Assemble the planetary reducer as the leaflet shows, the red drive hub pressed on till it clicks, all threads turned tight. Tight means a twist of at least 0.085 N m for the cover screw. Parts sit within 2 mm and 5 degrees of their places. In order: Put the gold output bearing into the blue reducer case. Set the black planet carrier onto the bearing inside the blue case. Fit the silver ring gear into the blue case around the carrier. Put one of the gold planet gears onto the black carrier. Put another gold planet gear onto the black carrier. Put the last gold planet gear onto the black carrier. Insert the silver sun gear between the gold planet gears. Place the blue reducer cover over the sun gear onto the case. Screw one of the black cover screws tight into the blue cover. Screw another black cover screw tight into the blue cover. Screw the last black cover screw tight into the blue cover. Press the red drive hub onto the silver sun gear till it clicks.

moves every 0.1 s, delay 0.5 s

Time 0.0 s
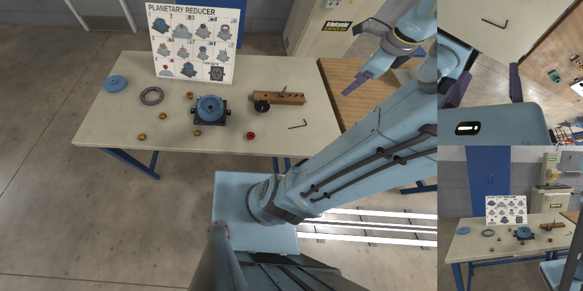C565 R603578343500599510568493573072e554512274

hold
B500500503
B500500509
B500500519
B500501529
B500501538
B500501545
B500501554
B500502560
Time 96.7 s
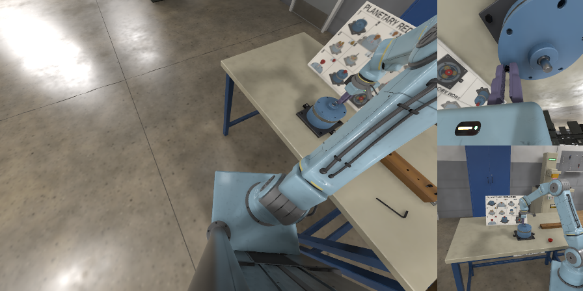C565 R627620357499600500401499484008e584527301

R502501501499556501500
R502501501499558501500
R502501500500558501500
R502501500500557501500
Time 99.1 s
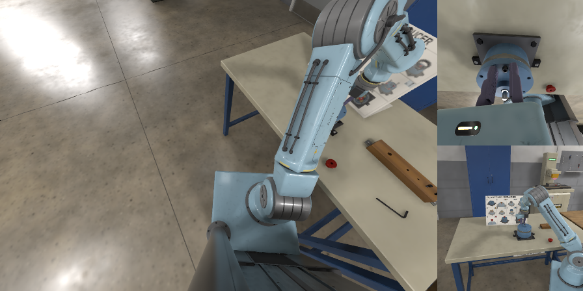C565 R630619355500600500571500430022e559537327

R498499505500442500500
R497500504500442499500
R497500503500442499500
R496500503500442500500
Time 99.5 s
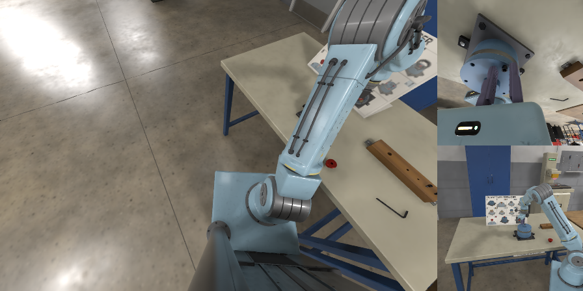C565 R630619357501600500599499486022e564533322

R496500502500443500500
R495499501500442499500
R495500499500442499500
R495500498500443500500
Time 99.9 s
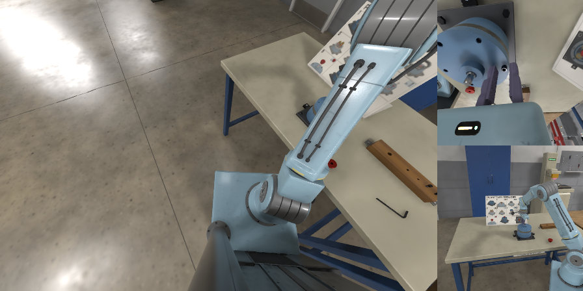C565 R630619359501600500566499576022e571530314

R496500497500445500500
R496500497500445499500
R497500497500445499500
R498499496500445500500
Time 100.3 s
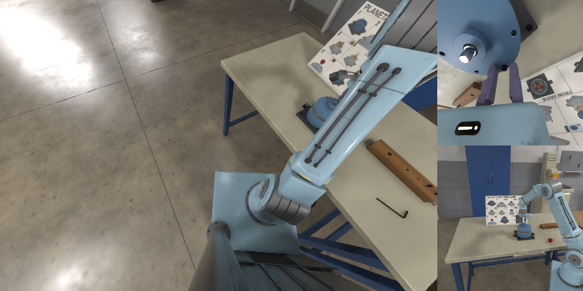C565 R628619360500600500495500600022e575529310

R499500495500446500500
R500500495500445499500e512499487
R501500495500445499500
R503500495500445500500
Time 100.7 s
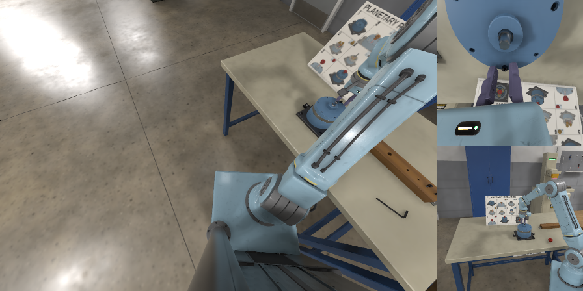C565 R626619358500600500421500561022e579527305

R503500497500445500500
R503500497500445500500
R504500497500446500500
R505502498500446500500
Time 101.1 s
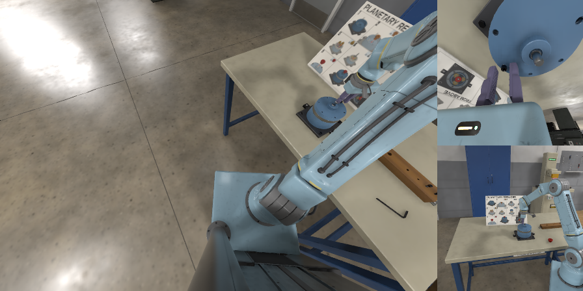C565 R625619357500600500402500482022e583526300

R504502502500453500500
R502502505500465500479
R501501504500480500500
hold
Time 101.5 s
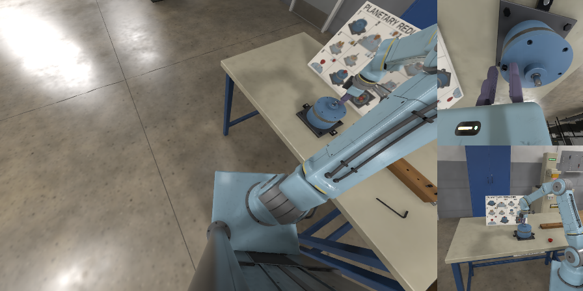C565 R627619355500600499448499415022e588527295

hold
hold
hold
hold
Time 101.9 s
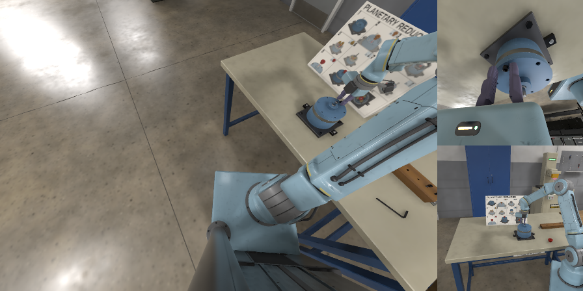C565 R628620356500600499518499402016e594529293

hold
R499500500500512500500
R499500500500526500500
R498501500500540500500
